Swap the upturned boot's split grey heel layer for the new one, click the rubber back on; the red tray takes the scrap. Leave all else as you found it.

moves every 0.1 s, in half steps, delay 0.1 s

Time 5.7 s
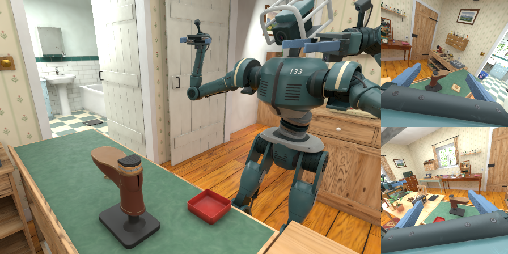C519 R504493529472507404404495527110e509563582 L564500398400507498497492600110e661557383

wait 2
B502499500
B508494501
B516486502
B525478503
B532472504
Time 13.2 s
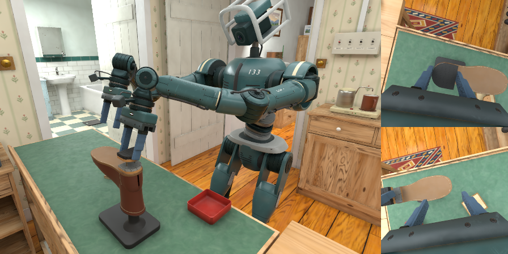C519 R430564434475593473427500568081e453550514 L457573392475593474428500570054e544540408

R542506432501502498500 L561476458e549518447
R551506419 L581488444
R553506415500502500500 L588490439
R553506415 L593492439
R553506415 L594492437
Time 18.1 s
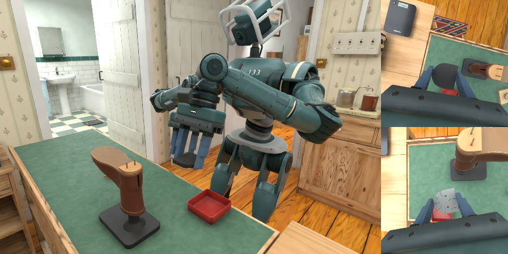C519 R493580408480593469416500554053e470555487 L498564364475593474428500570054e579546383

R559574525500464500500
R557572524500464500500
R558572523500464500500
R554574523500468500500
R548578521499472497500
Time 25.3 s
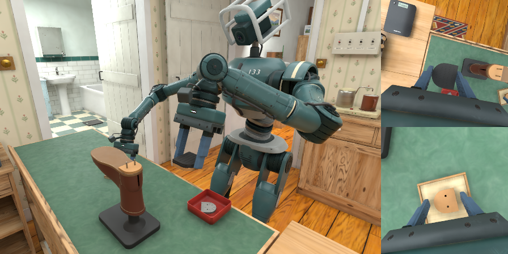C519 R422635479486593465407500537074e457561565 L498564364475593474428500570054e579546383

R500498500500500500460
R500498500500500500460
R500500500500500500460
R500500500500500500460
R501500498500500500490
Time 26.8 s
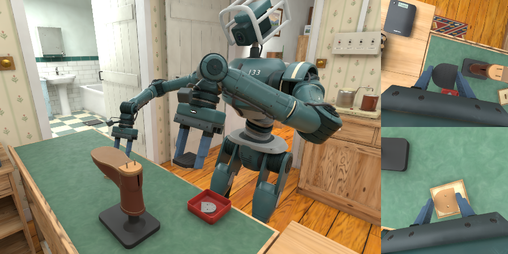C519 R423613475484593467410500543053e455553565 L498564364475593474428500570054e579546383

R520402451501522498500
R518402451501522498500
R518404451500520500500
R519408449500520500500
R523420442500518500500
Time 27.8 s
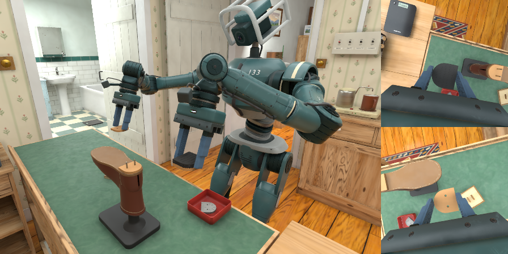C519 R435570445475593473427500569053e449544531 L498564364475593474428500570054e579546383

R542498398
R541498395
R543500396
R542500398
R540500397
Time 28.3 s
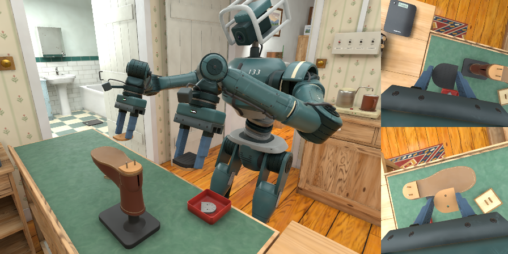C519 R446569418475593474428500570053e455540505 L498564364475593474428500570054e579546383

R540502399
R536506410
R528514431
R515522460
R505526482
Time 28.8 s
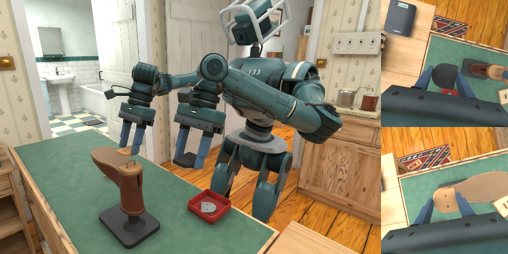C519 R456570395474593474428500570053e471536482 L498564364475593474428500570054e579546383

R500518496
hold
hold
hold
hold
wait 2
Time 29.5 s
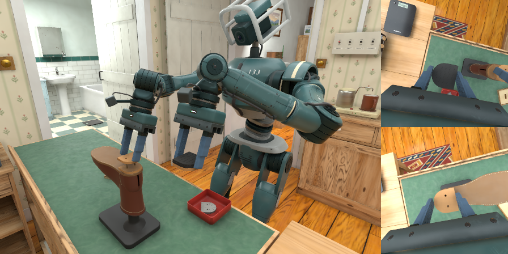C519 R457573392474593473428500570053e473538481 L498564364475593474428500570054e579546383

R499502502
hold
R499506502500502500500
R500508500
R500512500
R500512500
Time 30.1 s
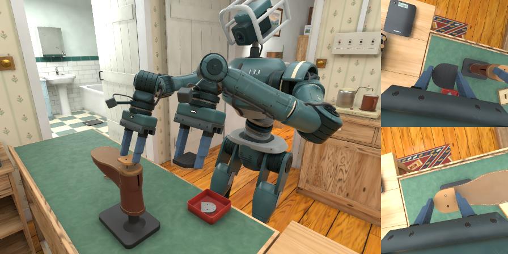C519 R457574392474593474429500570053e472538481 L498564364475593474428500570054e579546383

R500512500
R500510500
R500510500
R500512500
R499512502
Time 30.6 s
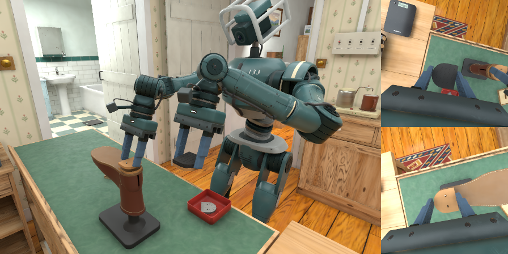C519 R457578392474593474429500570053e472540481 L498564364475593474428500570054e579546383

R499512502
R500512500
R500512500
R500500500
hold
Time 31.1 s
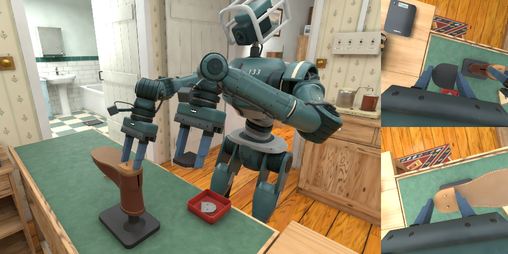C519 R457579392473593473429500570053e472541482 L498564364475593474428500570054e579546383

hold
hold
hold
hold
R500500500500500500519
hold
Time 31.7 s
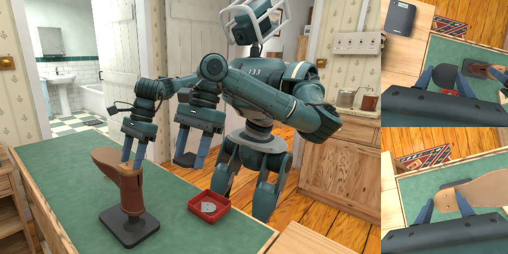C519 R457579392474593474429500570053e472541482 L498564364475593474428500570054e579546383

hold
hold
hold
hold
R500494500
R500480500
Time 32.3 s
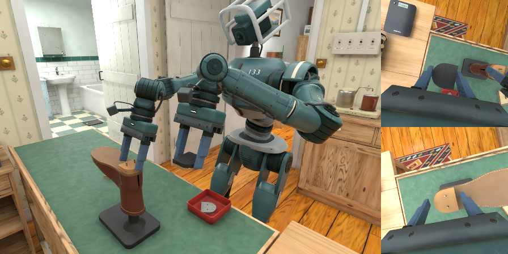C519 R457579392474593474429500570072e472541482 L498564364475593474428500570054e579546383

R498462504
R492446514
R480442532500500500505 L495500504
R464458558500498500500 L481502515
R451476578500498500507 L457504529
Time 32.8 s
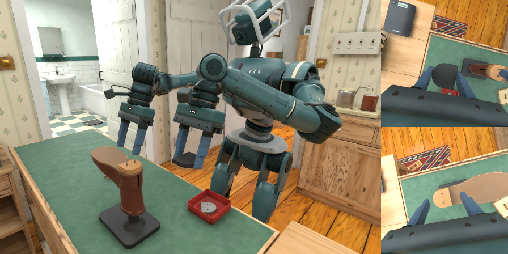C519 R455569396474593474429500570074e470536484 L498564364475593474428500570054e579546383

R445488588 L429508546
R445488588501498498504 L413510559
R445486588 L405512565499500502500
R448486588501500498504 L404510564
R449488586502500501500 L404512564
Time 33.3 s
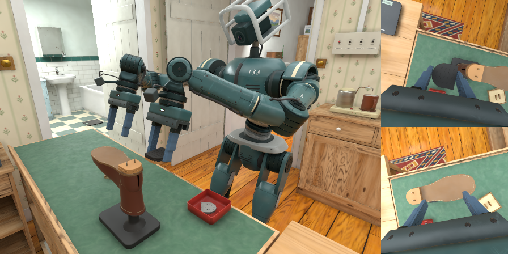C519 R440564420475593473428500569089e455537504 L477567378475593474428500570054e563544390

R454490575 L409514562
R466492554 L420516554
R480496532501498498500 L439522540499500502500
L466528520
R498500504500500500500 L487528507
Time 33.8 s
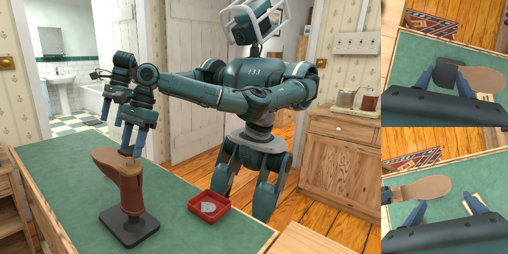C519 R431562435475593473427500568089e450538520 L457572392475593473428500570054e544539407

R501498498
hold
hold
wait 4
L501502498
L503502499
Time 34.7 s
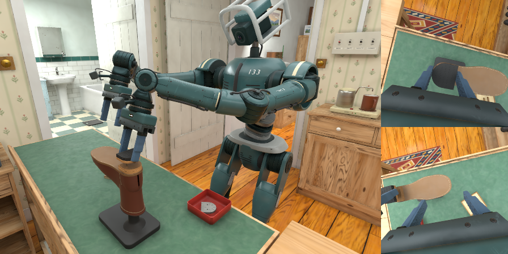C519 R431562435475593473427500569089e450538520 L456574392474593474428500570054e543541408

L504504500
L503508499
L501512498
L500512500
L500512500
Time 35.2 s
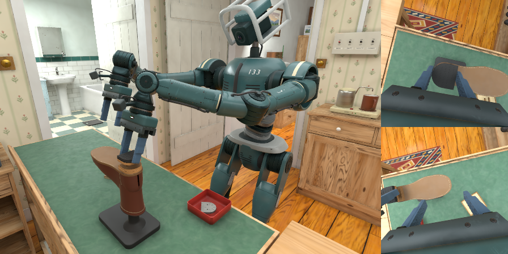C519 R431562435475593473427500569089e450538520 L457576392474593473428500570054e544542407

L500512500
L500512500
L500510500
L500510500
L500514500
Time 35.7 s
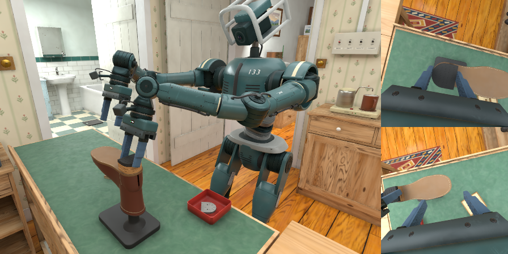C519 R431562435475593473427500569089e450538520 L457579392474593474428500570054e544544407

L500518500
L500524500
L500528500
L500532500
L500538500
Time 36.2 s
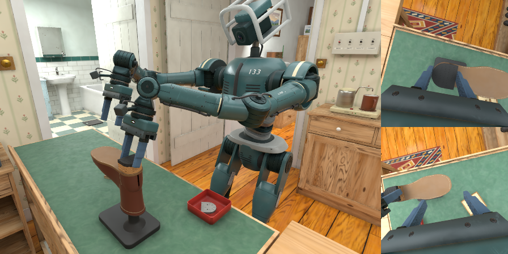C519 R431561435475593473427500569089e450538520 L457579392473592473428500570054e545544407

L501542498
L496504498501500498500
L499504497
hold
hold
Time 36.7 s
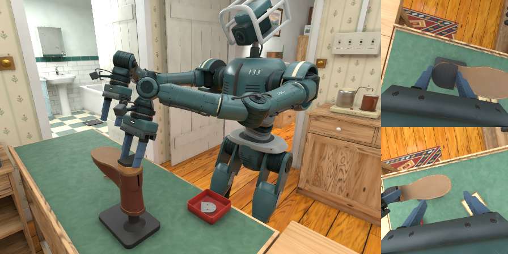C519 R431562435475593473427500569089e450538520 L457579392474593473428500570054e545544407

hold
hold
L500498500501500498500
L500494500
hold
hold
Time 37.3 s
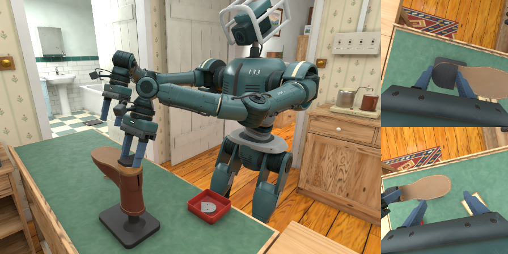C519 R431562435475593473427500569089e450538520 L457579392474593473428500570054e545544407

L501496498500500500522
hold
L504484502
L506470506501500498513
L518446510
L533432511500500500514
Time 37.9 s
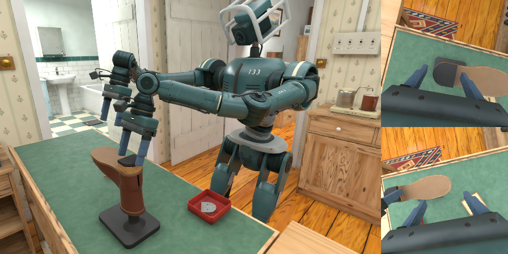C519 R431562435475593473427500569089e450538520 L457575392474593473428500570079e545542407

L555434507
L570450506500500500511
L562468504
L544480503
L521492503
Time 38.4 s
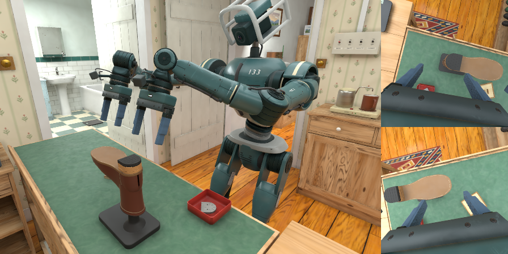C519 R431562435475593473427500568089e450538520 L471561394473593473428500570099e553539397

hold
L500502500
hold
hold
hold
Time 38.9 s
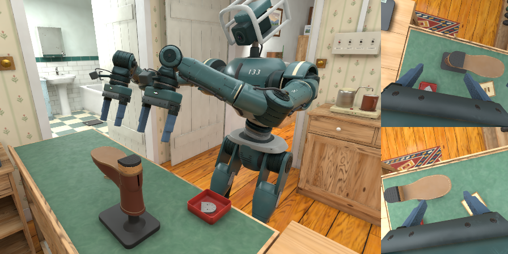C519 R431562435475593473427500569089e450538520 L473559394474593473428500570099e555539396

hold
hold
hold
hold
hold
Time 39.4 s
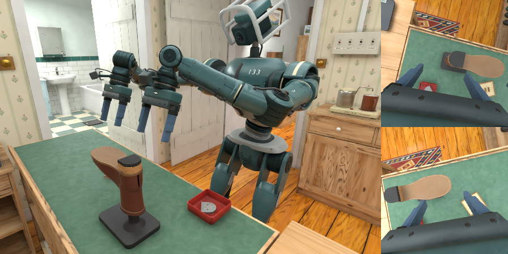C519 R431562435475593473427500569089e450538520 L473559394474593473428500570099e555539396

hold
hold
hold
hold
hold
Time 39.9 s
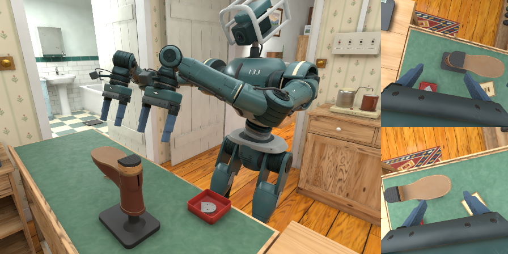C519 R431562435475593473427500569089e450538520 L473559394474593473428500570099e555539396

done
